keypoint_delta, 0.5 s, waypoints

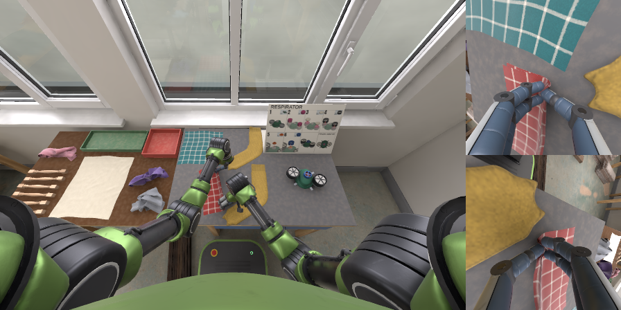R -48 850 239, -54 82 -19, -77 -57 -27, 0, tips 0 -8 145, 12 5 146, -12 7 147. L -90 850 444, -41 91 -8, 89 42 19, 0, tips 0 5 145, 12 -7 147, -12 -6 147. Base. Head 0 57. Camera 1633, 0 84 54, 100 0 0

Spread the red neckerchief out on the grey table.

R500498500517513505484489493t500487501i500515500m500512500 L499499500519508503481490495t500516500i500488500m500487500 B500500500
